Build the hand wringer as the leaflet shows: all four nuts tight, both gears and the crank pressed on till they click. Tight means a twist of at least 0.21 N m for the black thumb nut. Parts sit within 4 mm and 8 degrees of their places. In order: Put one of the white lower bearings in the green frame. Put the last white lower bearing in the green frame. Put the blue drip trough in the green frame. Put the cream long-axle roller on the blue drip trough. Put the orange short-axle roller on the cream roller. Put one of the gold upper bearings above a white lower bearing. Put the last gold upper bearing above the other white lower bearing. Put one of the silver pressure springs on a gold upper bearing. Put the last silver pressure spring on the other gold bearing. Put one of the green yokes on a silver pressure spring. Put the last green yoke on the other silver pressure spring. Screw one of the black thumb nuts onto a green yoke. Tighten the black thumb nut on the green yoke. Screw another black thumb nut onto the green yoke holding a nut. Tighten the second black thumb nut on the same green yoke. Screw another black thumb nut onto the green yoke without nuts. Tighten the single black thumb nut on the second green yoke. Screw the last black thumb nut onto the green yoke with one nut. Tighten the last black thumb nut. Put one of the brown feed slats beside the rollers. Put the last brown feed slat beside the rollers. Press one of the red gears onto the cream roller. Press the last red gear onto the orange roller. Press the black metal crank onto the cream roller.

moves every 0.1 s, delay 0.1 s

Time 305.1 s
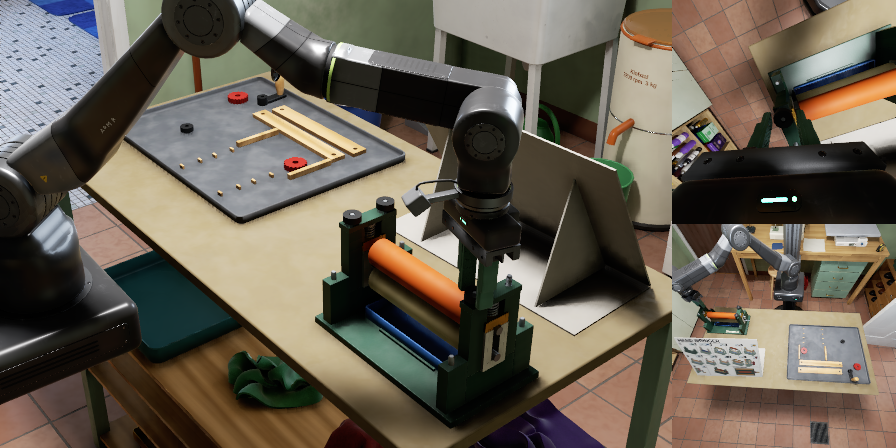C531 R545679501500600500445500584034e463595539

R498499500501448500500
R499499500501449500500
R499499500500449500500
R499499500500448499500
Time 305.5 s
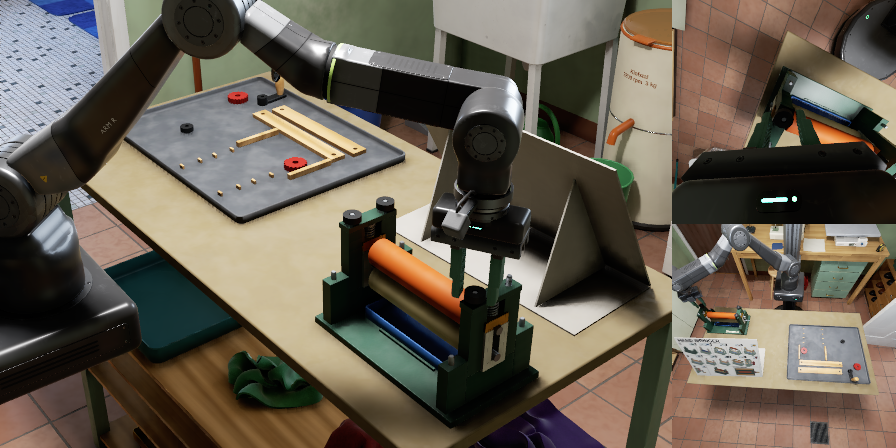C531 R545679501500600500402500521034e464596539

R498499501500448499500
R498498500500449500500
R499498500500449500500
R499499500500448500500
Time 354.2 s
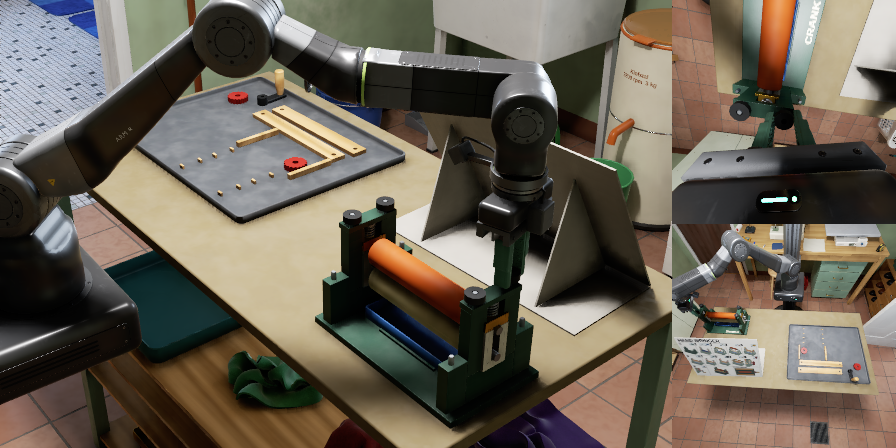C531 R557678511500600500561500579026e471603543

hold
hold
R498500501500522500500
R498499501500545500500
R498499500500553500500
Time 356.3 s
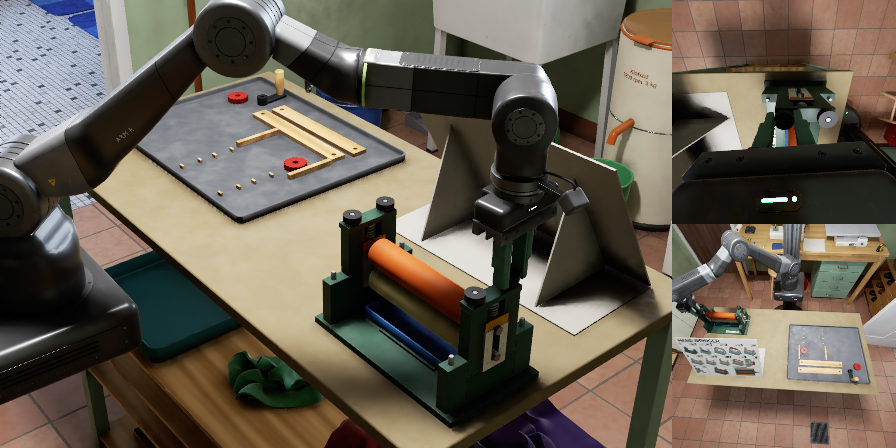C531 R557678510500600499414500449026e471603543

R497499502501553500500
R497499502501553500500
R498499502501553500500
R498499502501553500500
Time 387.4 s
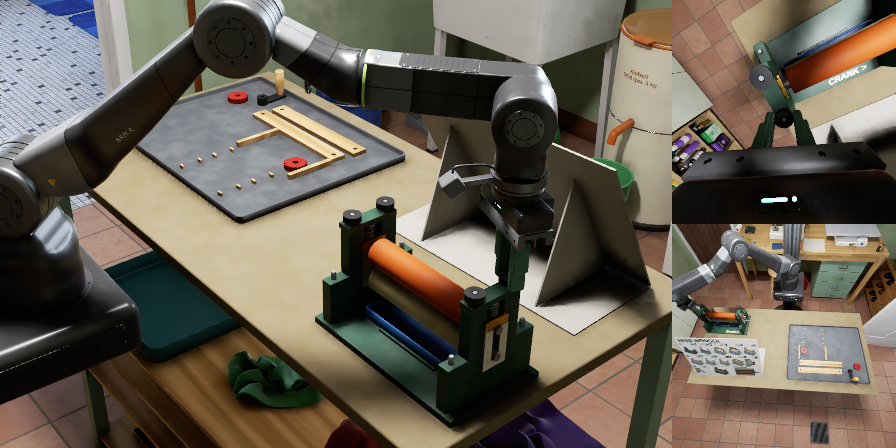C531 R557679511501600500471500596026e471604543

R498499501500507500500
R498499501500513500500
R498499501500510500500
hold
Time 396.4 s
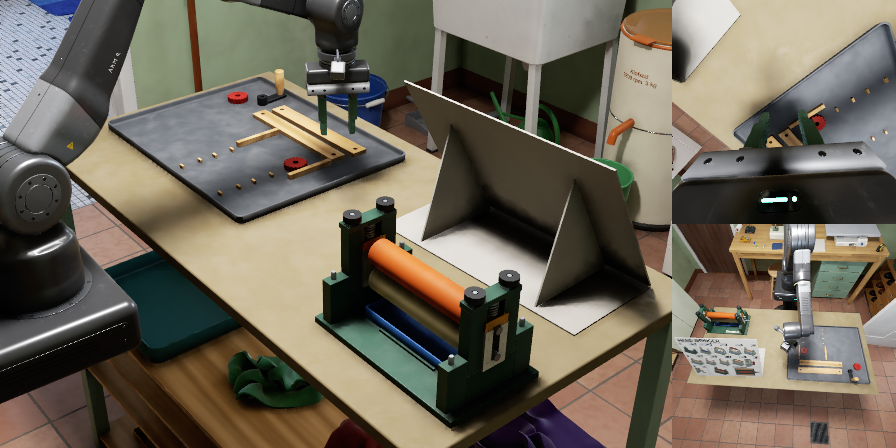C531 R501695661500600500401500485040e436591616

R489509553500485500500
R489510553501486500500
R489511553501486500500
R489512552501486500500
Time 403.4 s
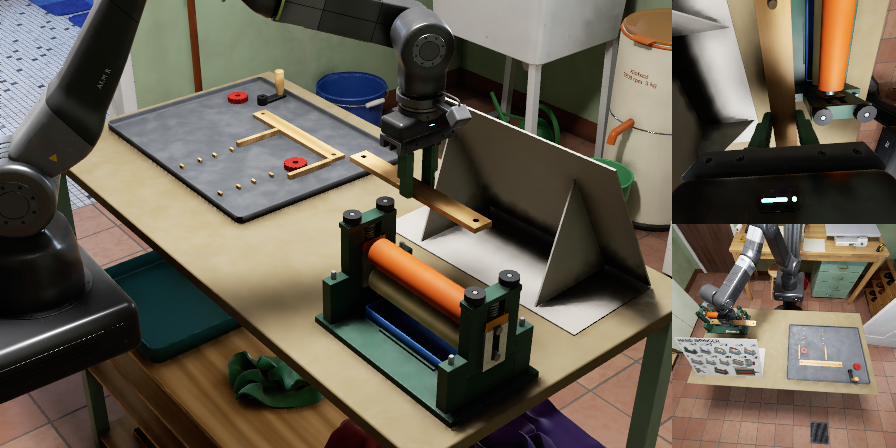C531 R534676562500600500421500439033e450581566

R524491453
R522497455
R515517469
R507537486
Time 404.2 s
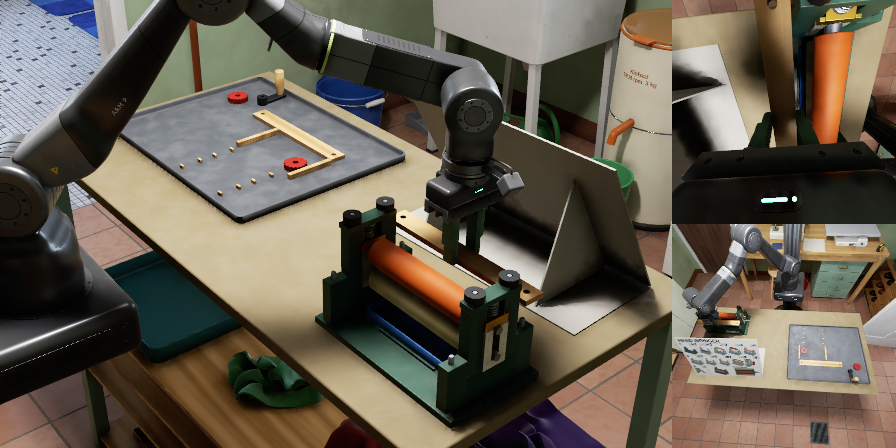C531 R546692540500600500421500439033e464593558

R498506500
hold
hold
hold
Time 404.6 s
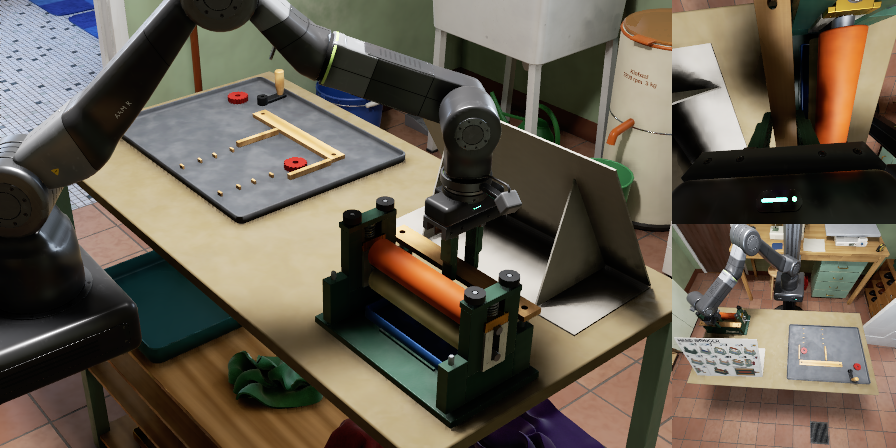C531 R545695540500600500421500439033e464594558

hold
hold
R498499502
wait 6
R498501501
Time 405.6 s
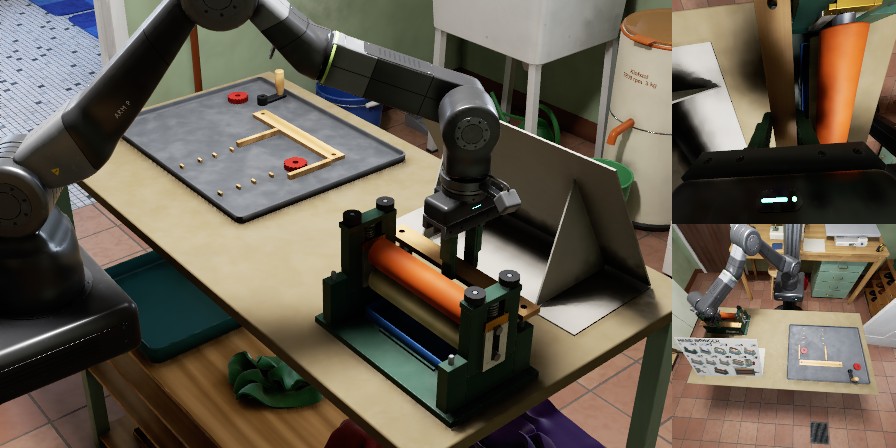C531 R545695541500600500421500439033e464594558

R498505501
R498507500
R499507500
R499506500
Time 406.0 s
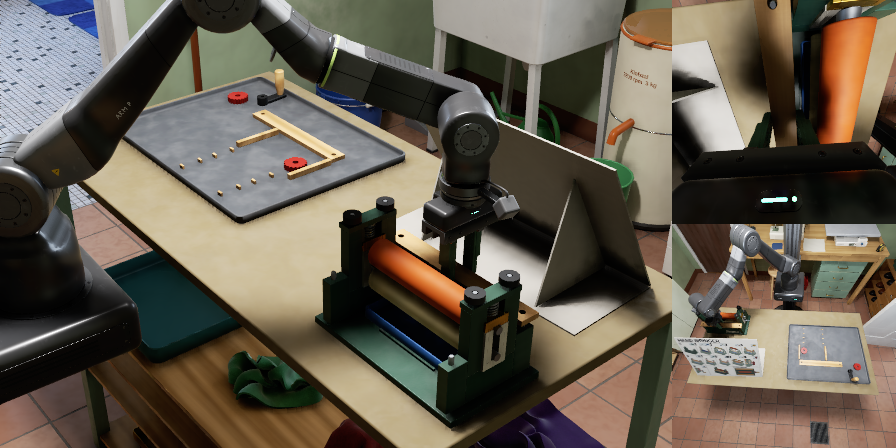C531 R545698541500600499421500439033e465595558

R499506500
R498504500
R498503500
hold
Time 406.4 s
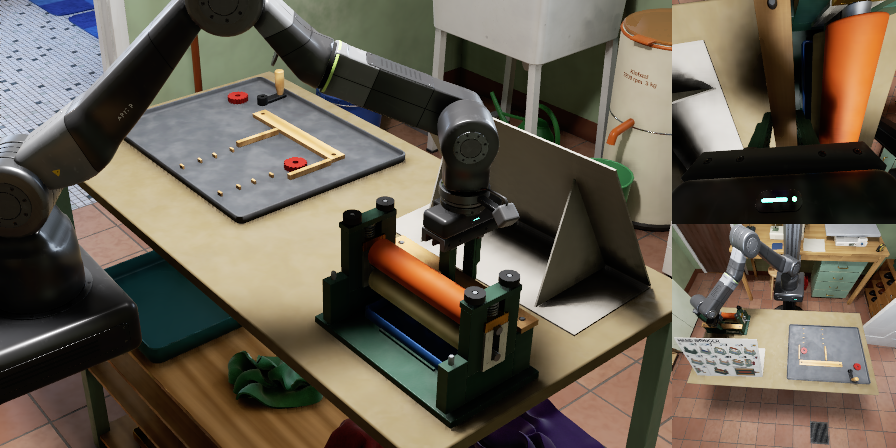C531 R545700541500600500421500439033e466596558

hold
hold
R499499500500500500510
R499499500500500500508
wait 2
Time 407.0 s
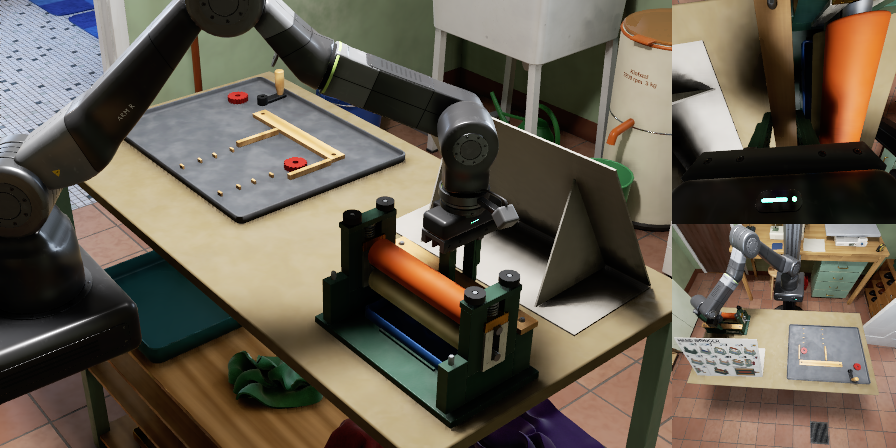C531 R545700540500600499421500439043e466596558

hold
hold
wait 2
R498483501
R498466501
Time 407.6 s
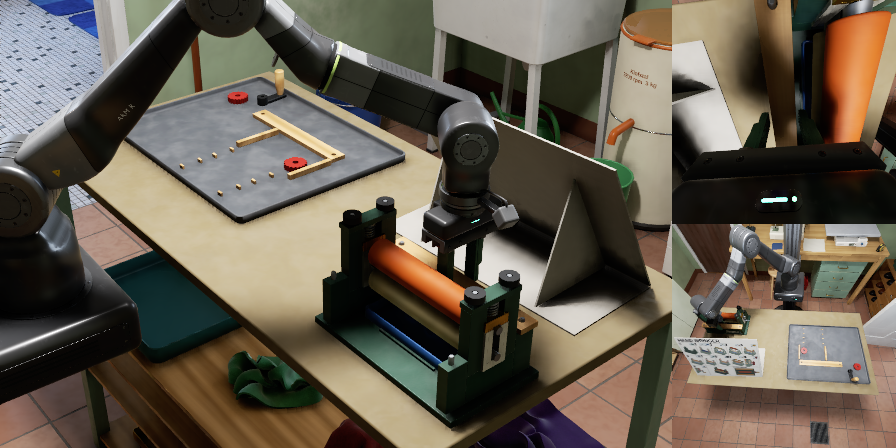C531 R545700540500600500421500439041e465595558

R498452501
R497448503
R492450512
R484457524500500500503
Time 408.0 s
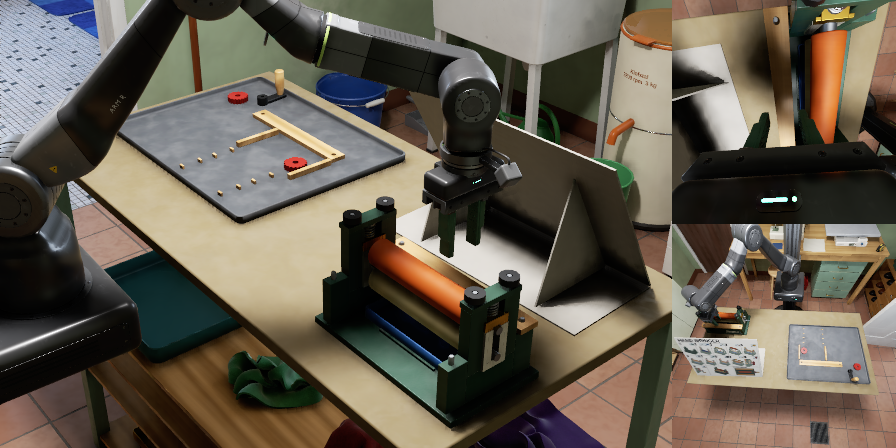C531 R544680542500600500420500439041e458587559

R476470536
R471484543
R470496545
R470502546
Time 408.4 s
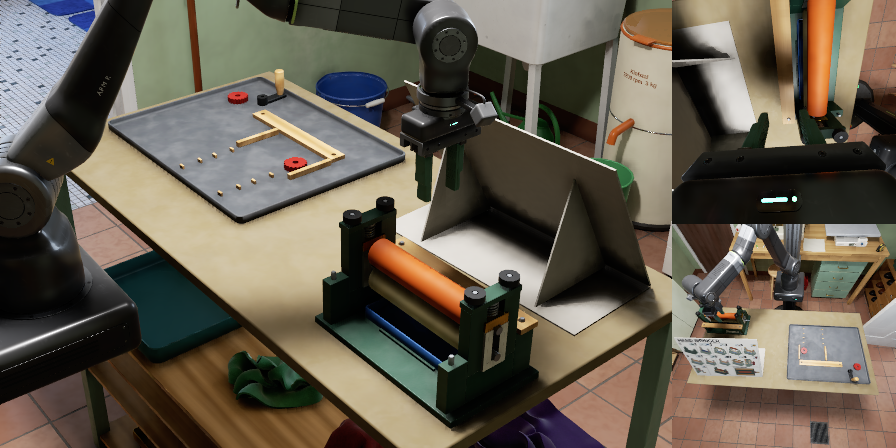C531 R535669558501600499421500439044e446578566

R470507546
R469510546
R470512546
R470513545
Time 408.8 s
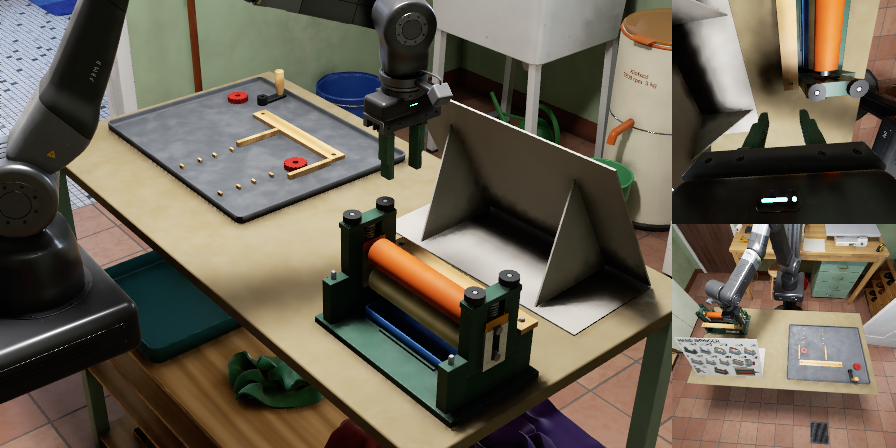C531 R523673578500600499421500439044e438574574

R470513545
R470513545501500500503
R472513546
R473513547
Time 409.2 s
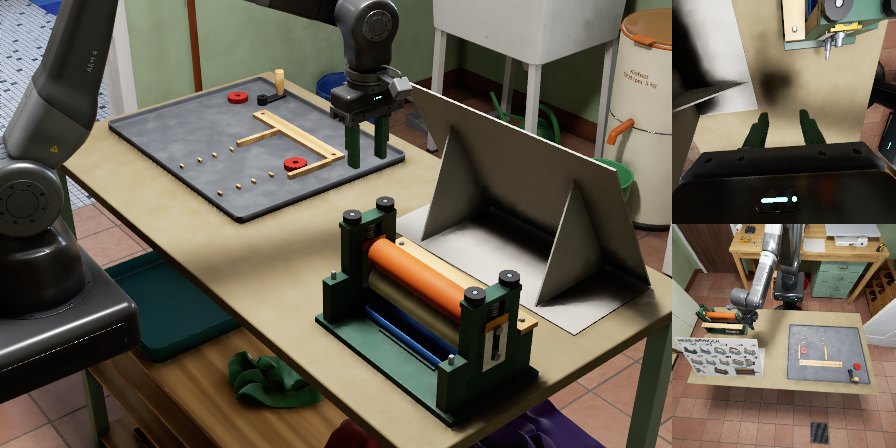C531 R511679599501600500420500439044e432573582

R476513548
R478513548
R480514549
R481514550
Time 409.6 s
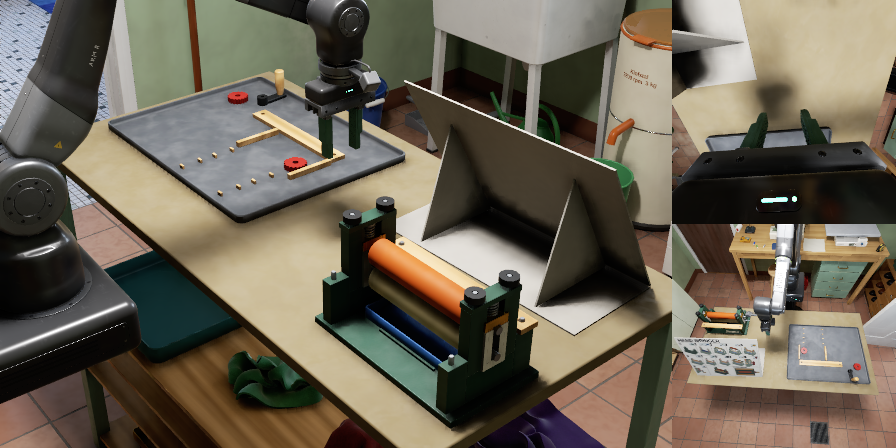C531 R501685620500600500421500439047e430575592

R482513550
R484513550500500500503
R485513551
R486513552
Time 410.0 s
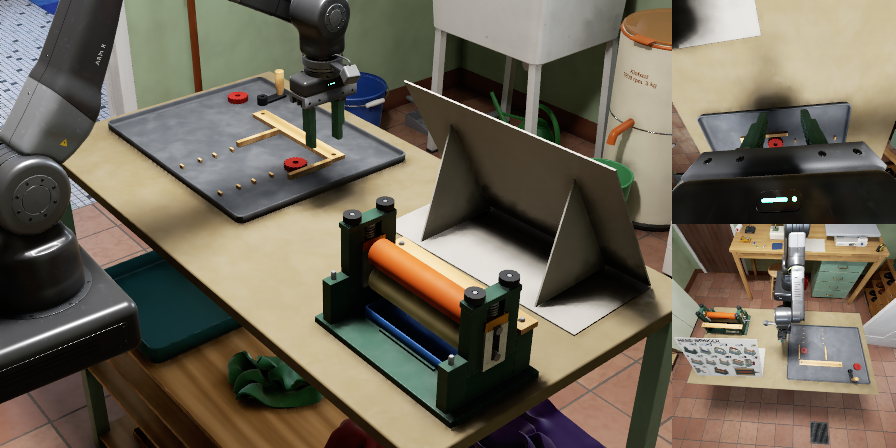C531 R494692646500600499420500439047e430580605

R486513551
R487513551
R487513551
R487513551
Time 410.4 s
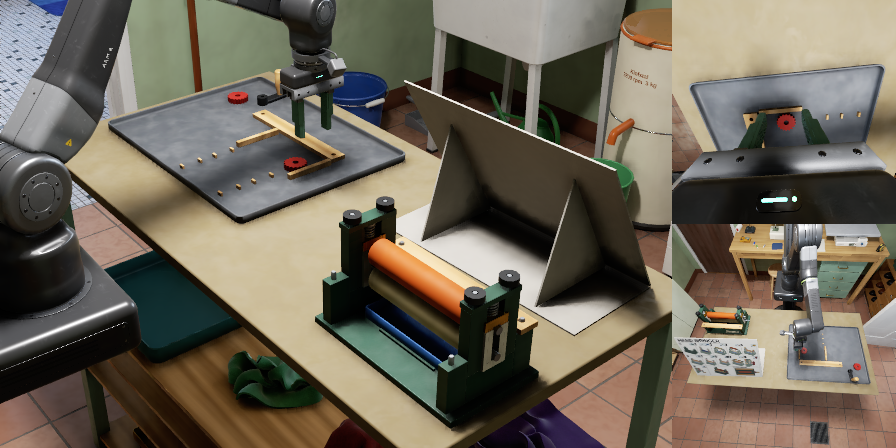C531 R490697666500600499420500439050e430589618

R487514551
R488515551501499500503
R488515550
R488516549501500500500
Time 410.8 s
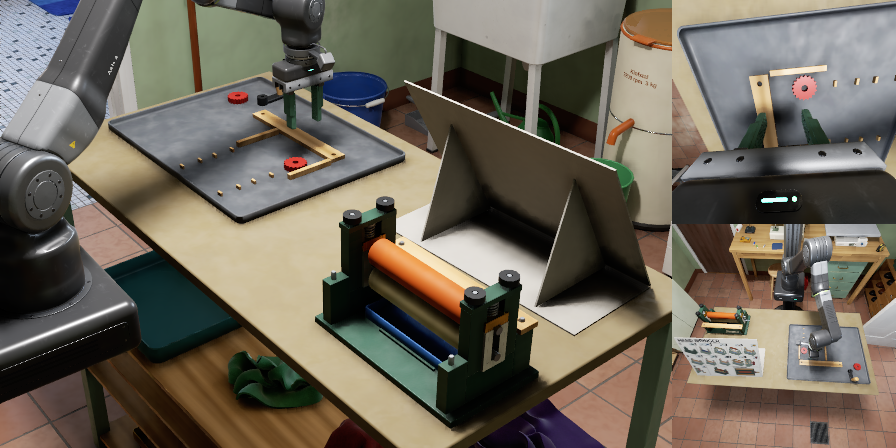C531 R485704689500600499421500439050e429601632

R489517542
R491517533
R495514519
R499511506
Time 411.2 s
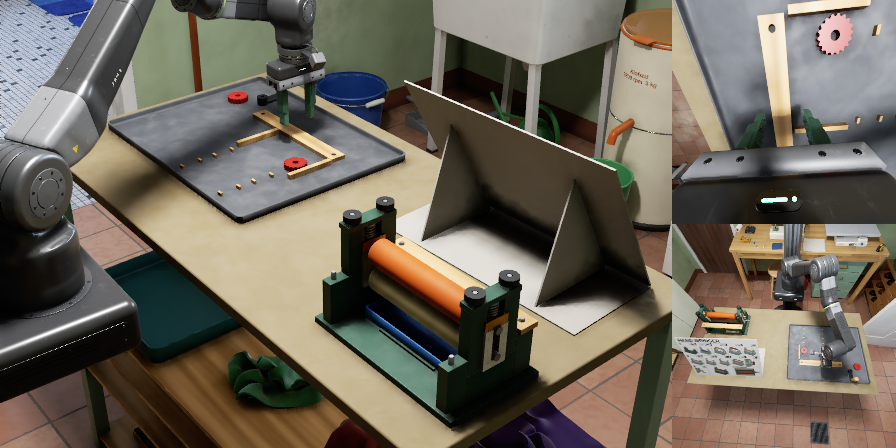C531 R481712706500600499421500439053e428613642

R500505500
hold
hold
hold
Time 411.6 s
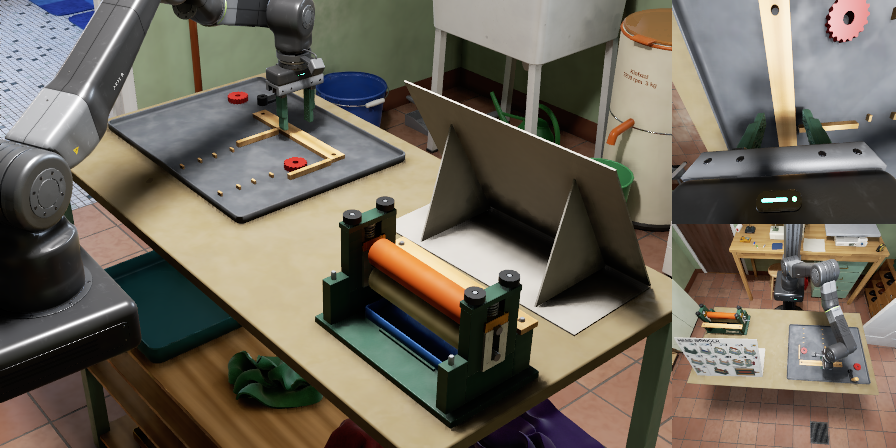C531 R481714707500600500421500439053e429614642

hold
R501499497
hold
hold
R500499499
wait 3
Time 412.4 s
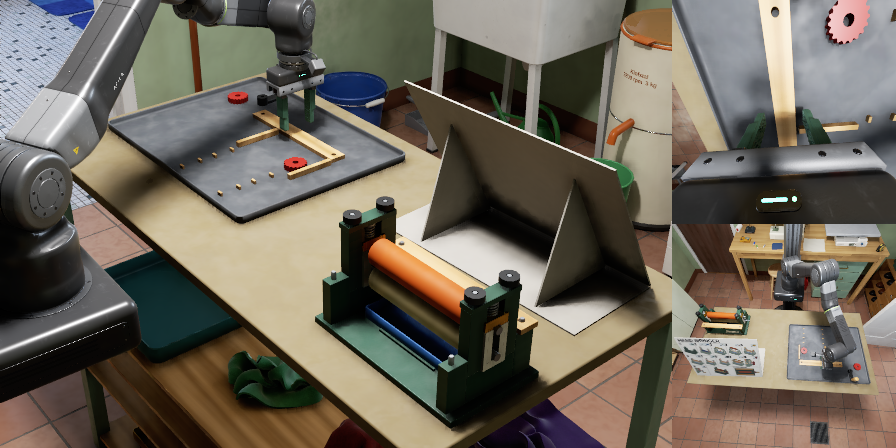C531 R481714707500600500421500439053e429614642

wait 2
R500509498
R500517498
R500516498
R499508499
R499502499
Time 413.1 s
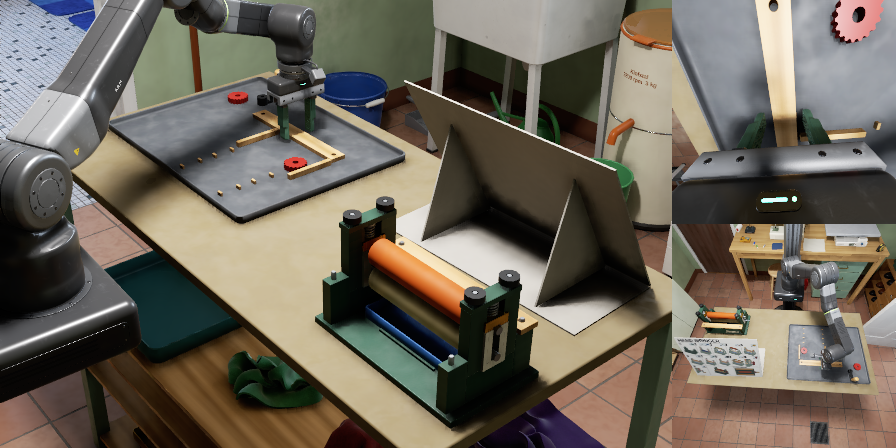C531 R481720706500600499421500439053e429617643

hold
R500499498500500500460
R500499499500500500460
R500499499500500500460
hold
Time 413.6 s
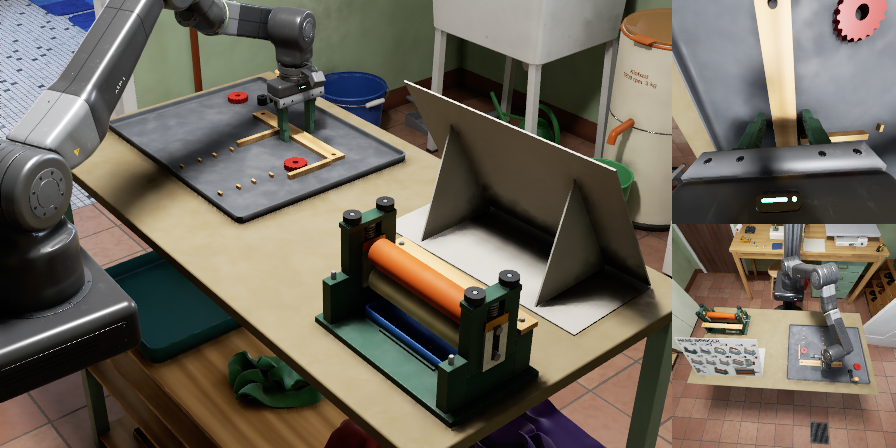C531 R481721706500600499421500439053e429617644

hold
R500499499501500500466
hold
hold
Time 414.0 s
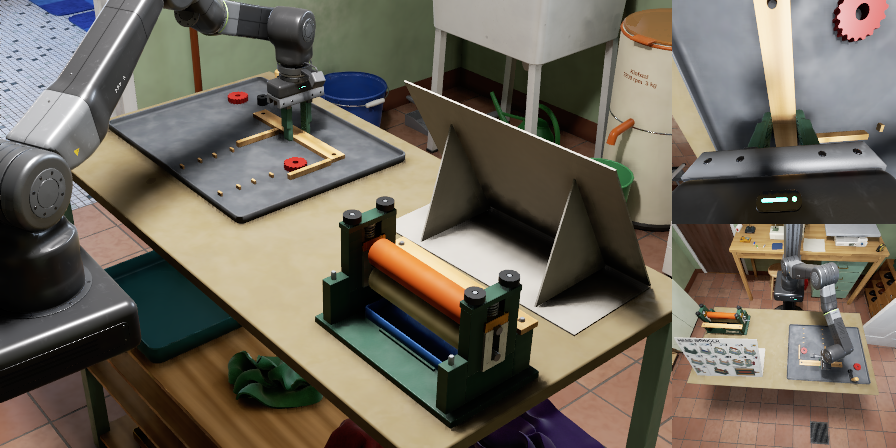C531 R481720706500600500421500439033e429617643

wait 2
R500483497
R501467494
R504460480
R507464464
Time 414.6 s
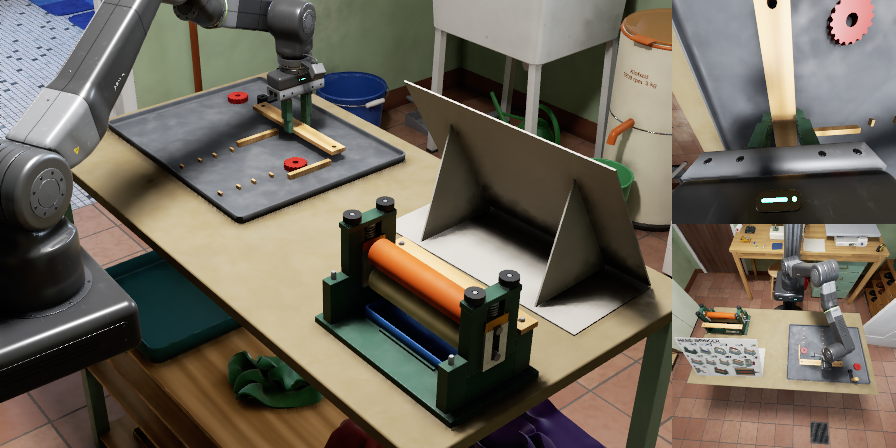C531 R481712705500600500421501439033e428609639

R510468455
R511474451
R512478449
R511480448
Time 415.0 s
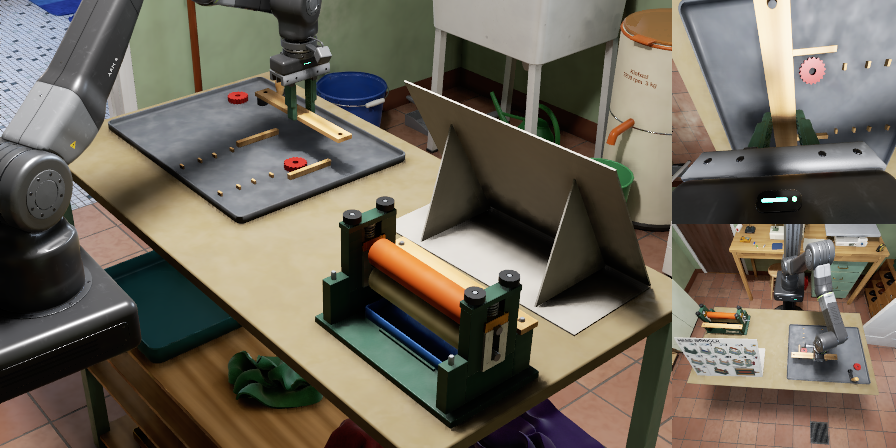C531 R485699685500600501421501439033e429594625

R511481448
R511482447
R512483447
R512483447
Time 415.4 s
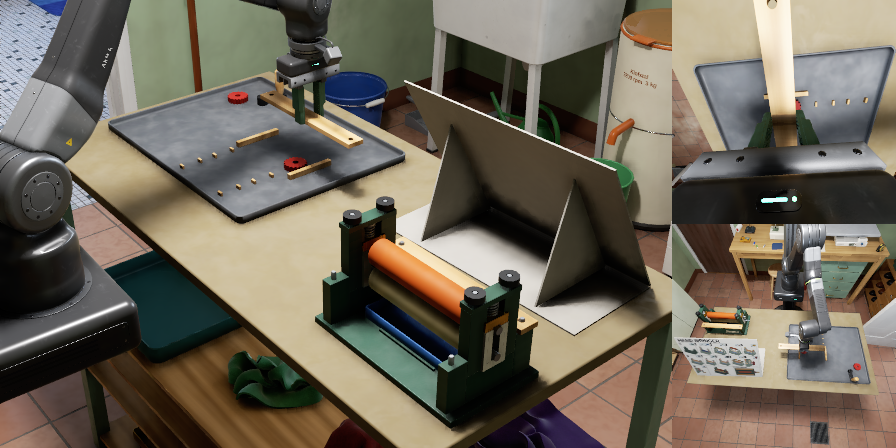C531 R490692662500600501421501439033e428583611

R511484447
R511484447
R511483448
R512483448
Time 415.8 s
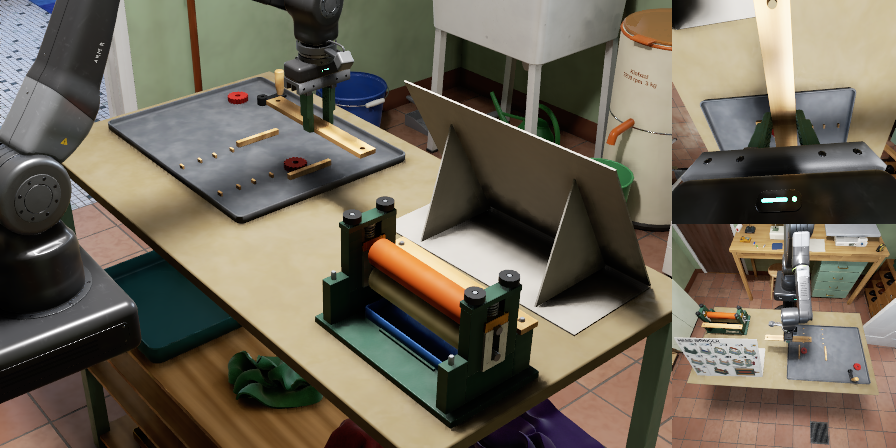C531 R495685640500600501421501439033e427575597

R511484447
R511484447
R511484448
R511484448
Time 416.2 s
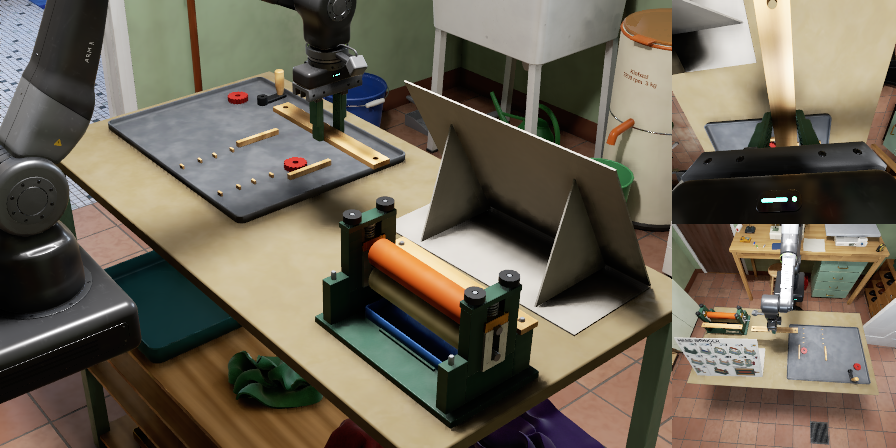C531 R500677614500600501421501439033e426571585

R512484448
R511484448
R511484448
R511483447
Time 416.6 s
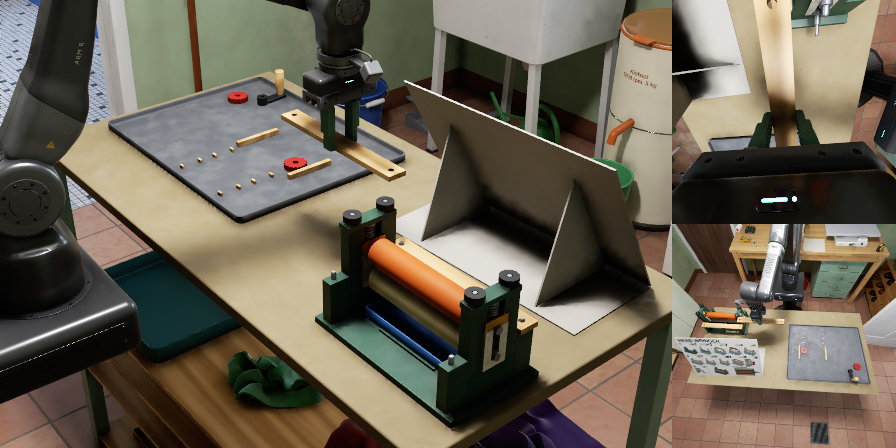C531 R504671594500600501421500439033e424568575

R511483448
R511484448
R511484448
R511484448
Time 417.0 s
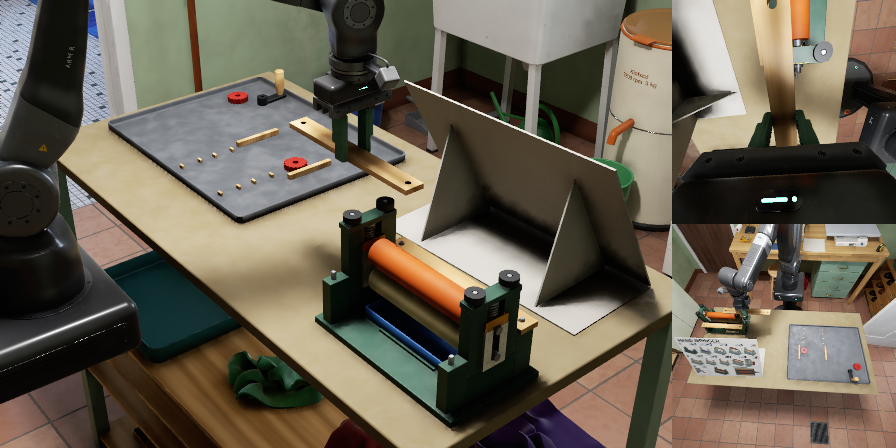C531 R509664571500600501421500439033e425567567

R511485448
R511487448
R511490447499501500500
R511495447
